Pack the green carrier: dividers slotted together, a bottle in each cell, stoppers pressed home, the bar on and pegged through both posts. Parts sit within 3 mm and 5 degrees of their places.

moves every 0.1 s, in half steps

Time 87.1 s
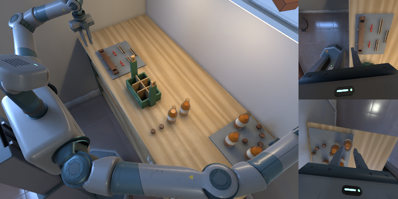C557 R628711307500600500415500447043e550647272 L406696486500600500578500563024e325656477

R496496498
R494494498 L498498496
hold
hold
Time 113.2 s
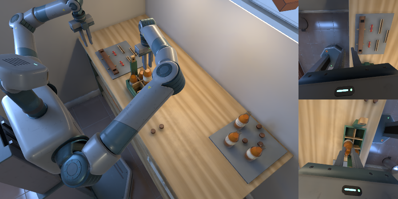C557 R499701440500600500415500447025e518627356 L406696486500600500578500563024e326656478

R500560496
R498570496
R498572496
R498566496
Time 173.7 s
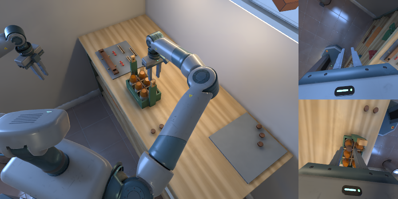C557 R509707426500600500415500447042e550629351 L356696419500600500535500594024e291656371

R587468487
R611486470
R624498453e568502443
R625508439
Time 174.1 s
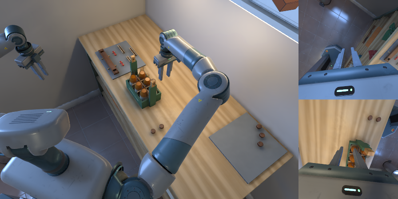C557 R526704423500600500415500447042e559628344 L357696419500600500535500594024e291656371

R622514431
R620518427
R620522427
R620522425
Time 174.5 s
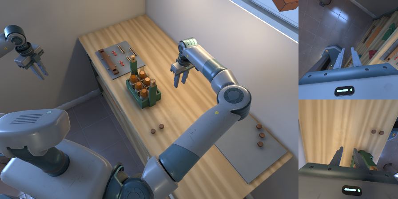C557 R547707411500600501415500447042e573631330 L356696419500600500535500594024e291656371

R618522425e558516422
R618522423
R616522422
R616522422
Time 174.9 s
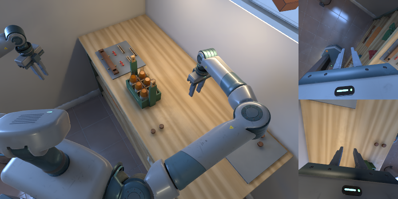C557 R567711399500600500415500447042e583634315 L357696419500600500535500594024e291656371

R616522422
R616524422
R618524423e531524428 L500498498
R616524422
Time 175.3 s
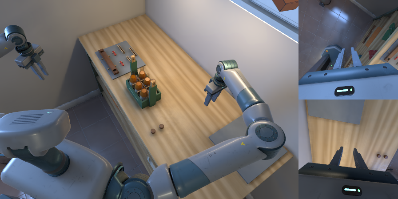C557 R587715386499600500415500447042e591639301 L357696419500600500535500594024e291656371

R616522424
R616522424
R616524422
R616524422
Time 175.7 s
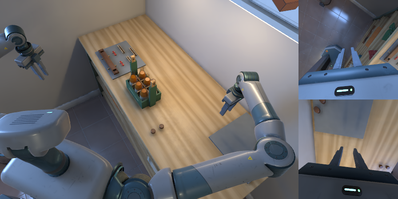C557 R607719374499600500415500447042e595643289 L357696419500600500535500594024e291656371

R614524422e511520457
R614524424
R614526424
R614528424
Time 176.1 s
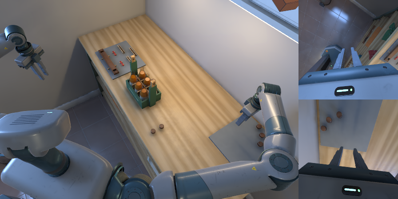C557 R625723362499600500415499447042e597647282 L357696419500600500535500594024e291656371

R614530424
R614534424
R610540428
R595552435
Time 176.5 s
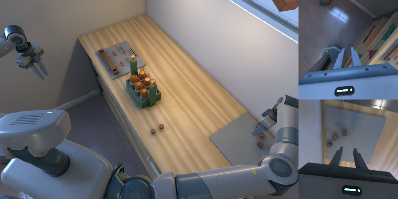C557 R647730348499600500415499447042e598652280 L357696419500600500535500594024e291656371

R578560448
R551560466
R525554482
R509536493e499514516
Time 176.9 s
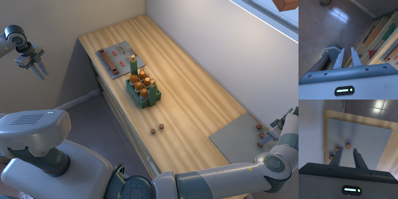C557 R658740342499600500415499447042e598658283 L357696419500600500535500594024e291656371

Re499504512
hold
hold
hold
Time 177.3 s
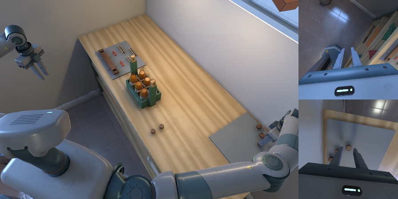C557 R658743341500600500415500447042e598658283 L357696419500600500535500594024e291656371

hold
R498498498
R496498498
R494498498
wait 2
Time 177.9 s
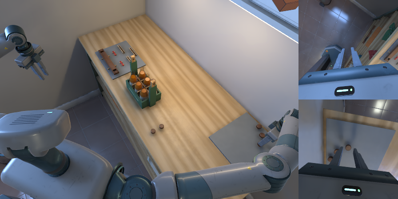C557 R657743341500600500415500447042e598658283 L357696419500600500535500594024e291656371

hold
R496516498
R496534496
R496546496
R498546498
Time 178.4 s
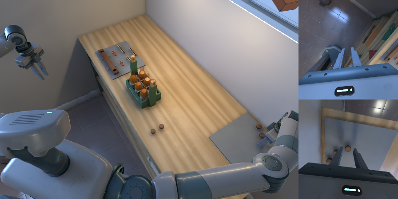C557 R657747341500600500415500447042e598660283 L357696419500600500535500594024e291656371

R498530500
hold
R498502498
hold
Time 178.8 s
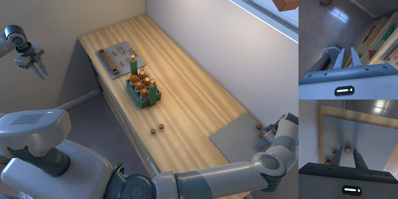C557 R657752341500600500415500447042e598662284 L357696419500600500535500594024e291656371

R498498496500500500460
R498498498500500500460
R498498498500500500460
R498498498500500500490
R498498498500500498490
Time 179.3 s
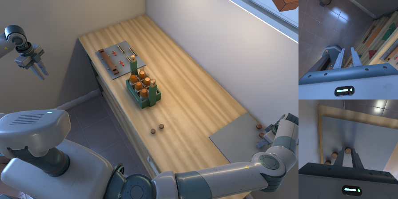C557 R657752341500600500415500447026e598662284 L357696419500600500535500594024e291656371

R498498498500500498490
hold
hold
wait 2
R496472500
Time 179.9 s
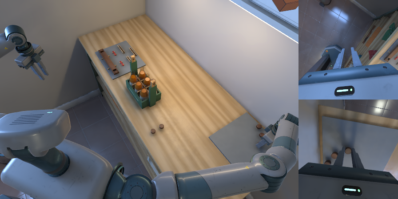C557 R657752341500600500415500447026e598662284 L357696419500600500535500594024e291656371

R492448501
R473420512
R450408522
R425406534
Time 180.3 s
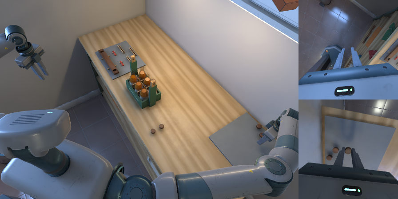C557 R654741343501600500415501447026e598657279 L357696419500600500535500594024e291656371

R409410541500500502500e499456482
R398418546e497458488
R392424550e496462498
R388428552e495464508
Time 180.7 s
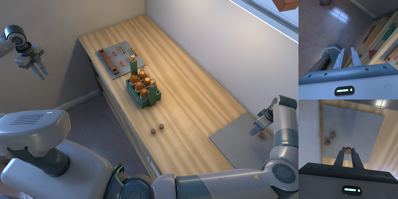C557 R638727351501600500415501447026e598650275 L357696419500600500535500594024e291656371

R388430554
R388432554
R386434554
R386436554
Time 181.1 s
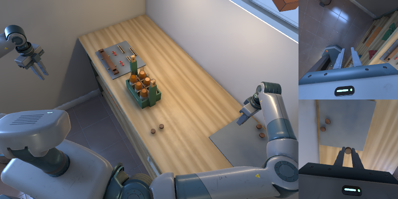C557 R619715360501600500415501447026e597644277 L357696419500600500535500594024e291656371

R384436553
R384438553e484456549
R384440555
R384444555
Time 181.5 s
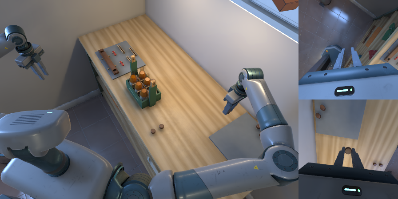C557 R599705370501600500415501447026e595638284 L357696419500600500535500594024e291656371

R384446555
R384448555
R381452557e468458574
R381456557e462454577
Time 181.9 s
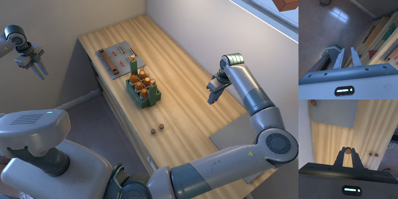C557 R579696380500600500415500447026e590631295 L357696419500600500535500594024e291656371

R379460559
R377466559
R377470559
R377474559
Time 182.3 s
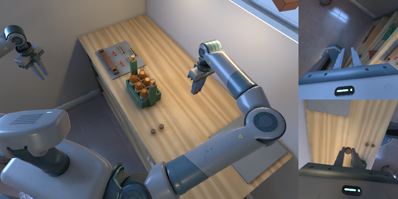C557 R558690390500600500415500447026e583624309 L356696419500600500535500594024e291656371

R377476559e439468588
R377478559
R377480561
R375484559
